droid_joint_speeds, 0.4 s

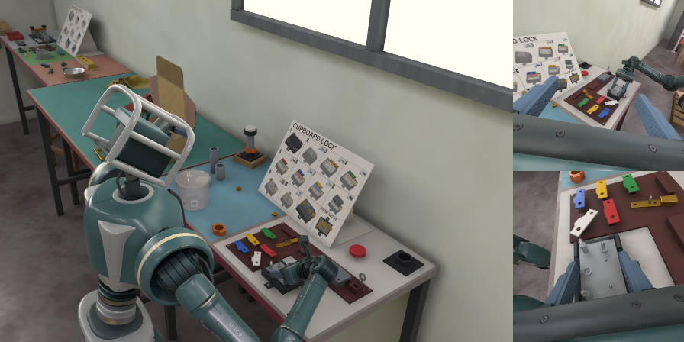R joints 28 36 -23 102 -86 86 -59, 429 -114 41, -7 82 -57, 100 8 0, 57. L joints 3 46 61 134 -58 86 -19, 290 301 324, 59 -79 -16, -80 -58 -12, 110. Torso joints 408. Base. Camera -264 -1075 1024, 46 75 -48, 86 -51 2

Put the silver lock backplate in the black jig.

[0.00, 0.00, 0.00, 0.00, 0.00, 0.00, 0.00, 0.34, 0.00, 0.00, 0.00, 0.00, 0.00, 0.00, 0.00, 0.00, 0.000, 0.000, 0.000, 0.000]
